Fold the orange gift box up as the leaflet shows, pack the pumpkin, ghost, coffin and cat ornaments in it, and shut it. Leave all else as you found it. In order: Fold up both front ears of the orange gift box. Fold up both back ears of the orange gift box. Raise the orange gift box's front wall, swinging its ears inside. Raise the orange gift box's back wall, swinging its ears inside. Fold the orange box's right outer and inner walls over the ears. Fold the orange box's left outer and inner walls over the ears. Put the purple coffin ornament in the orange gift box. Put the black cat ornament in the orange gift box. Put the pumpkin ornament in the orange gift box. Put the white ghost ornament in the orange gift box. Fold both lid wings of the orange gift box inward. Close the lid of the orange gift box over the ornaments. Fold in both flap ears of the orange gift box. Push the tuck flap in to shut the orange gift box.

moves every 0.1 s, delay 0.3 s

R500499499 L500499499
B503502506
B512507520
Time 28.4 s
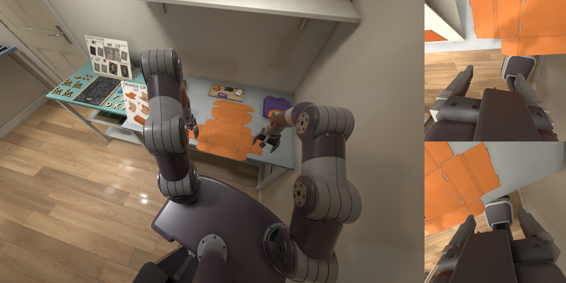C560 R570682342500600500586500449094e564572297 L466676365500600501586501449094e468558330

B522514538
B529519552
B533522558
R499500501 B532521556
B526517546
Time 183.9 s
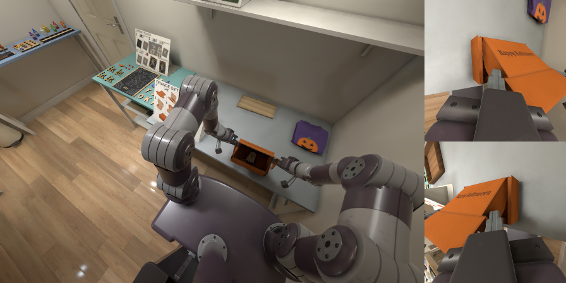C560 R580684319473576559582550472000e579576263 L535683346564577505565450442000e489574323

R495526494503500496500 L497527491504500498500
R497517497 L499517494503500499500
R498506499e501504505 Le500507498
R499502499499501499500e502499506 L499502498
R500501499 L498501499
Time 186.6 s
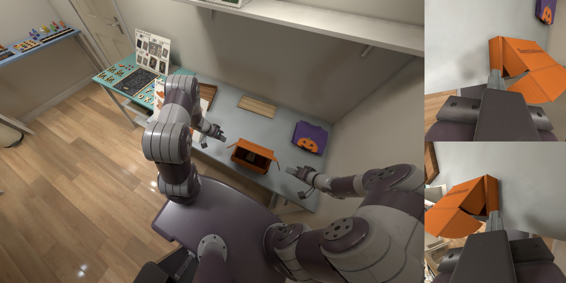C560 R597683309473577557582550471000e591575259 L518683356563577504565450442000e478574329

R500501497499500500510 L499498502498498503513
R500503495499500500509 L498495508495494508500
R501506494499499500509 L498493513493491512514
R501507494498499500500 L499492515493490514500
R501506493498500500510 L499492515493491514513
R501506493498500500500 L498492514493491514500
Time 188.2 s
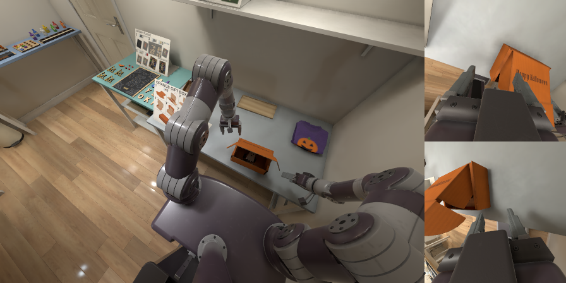C560 R598692302471581550582548470051e595580259 L531677362520598496596480480086e500564331

R500506493498499500500 L505513480
R500506494498499500509 L497511486
R500506494 L492515486
R500506494498500499508 L490520485
R500506493498499500500 L491522485
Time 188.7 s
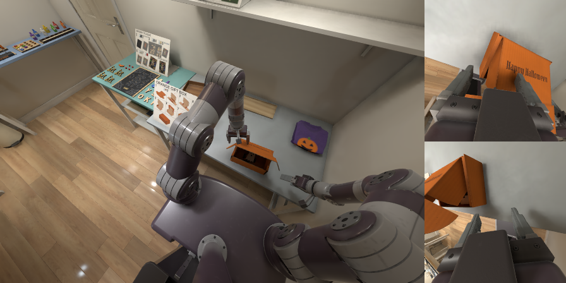C560 R599696299470583547582548469077e597582259 L538685350521598496596479480094e507567328

R500506493498499500509 L493524488
R501506494 L494527491
R495505498498500500500 L496525494
R483504506 L497519496
R472502512 L497512497500497501500
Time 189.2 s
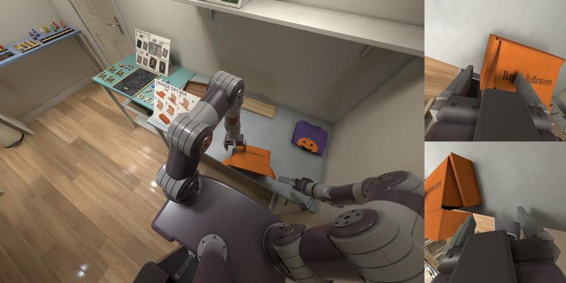C560 R599699296469584545583547468094e599585259 L535697345521598496596478480094e508576329

R467501515 L497507496500491501500
R466501515 L497504494500486500500e503502497
R468501515e487501508 L497505492500483498500e500504494
R471501515 L498506492500483496500
R473501513 L499507492500484493500
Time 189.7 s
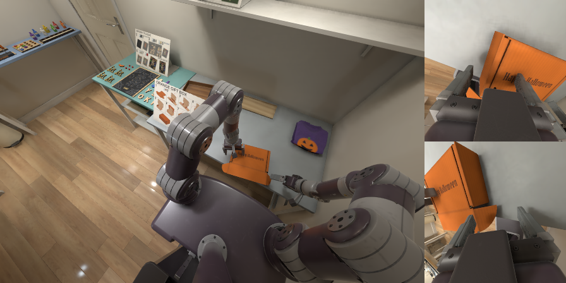C560 R586702302469585543583546468094e591586265 L535703343522597498597478491094e509581328

R477501511 L499508493500486491500
R481501510 L499508494501489491500
R483501508 L500508495501491492500
R487500506 L500508496501494492500
R491500504 L499507497501496494500e496510499
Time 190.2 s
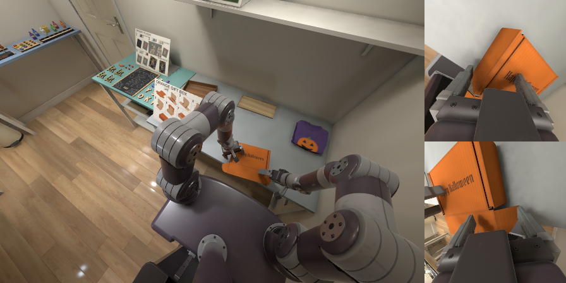C560 R572702309469585543583546468094e581586270 L535704340540591509590459517094e500585319

R495500502 L499505497e502505503
hold
L499504497499500502500
hold
hold
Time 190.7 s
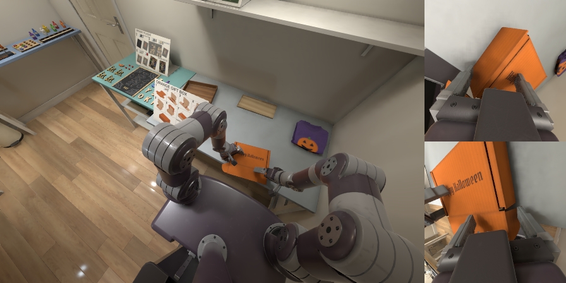C560 R569702311469585543583546468094e578586271 L536705340548587512584451521094e497589316

R502500502497504502500
R504500504495509505500
R506500504494512506500
R506500504494512506500
R505501504493512506500
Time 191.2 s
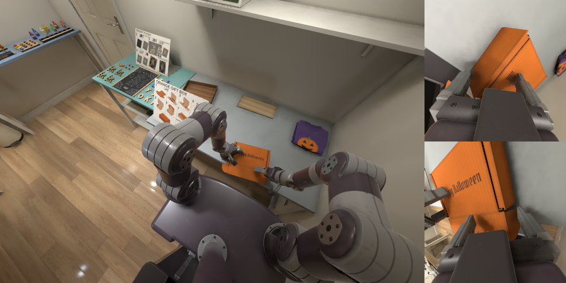C560 R570702312469585542579548461094e580586272 L536705340548587513584450521094e496589316

R505501504493512505500
R505503504494512505500
R504506503495511505500
R503509502497507503500
R501508500499502501500
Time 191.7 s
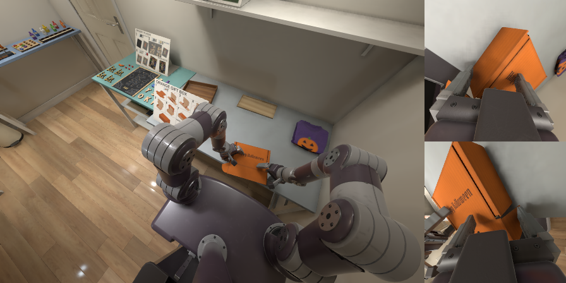C560 R573704314469587538562549439094e583586277 L536705340548587513584450521094e496589315

R500505499
hold
hold
L499499497
L497494498
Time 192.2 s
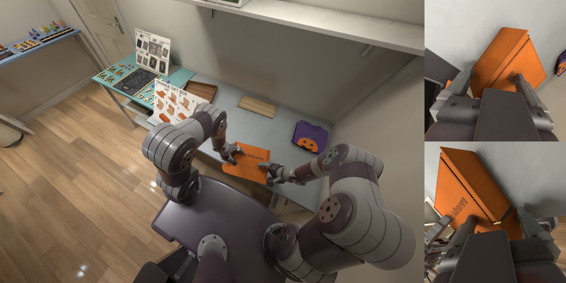C560 R574706315467586539556551435094e585589279 L536705340548587513584450521094e497589316

L490489501e496486506
L481487503499500501500
L474492499499496502500
L472498492499492503500
L478498485499490504500
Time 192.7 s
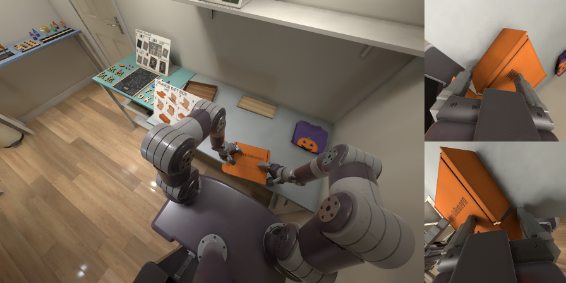C560 R574708315467586539556551435094e585591279 L530703340546588512585452522094e495586317

L488498482498490504500
L504500485499494503500
L517503490
L521504493
L518503495
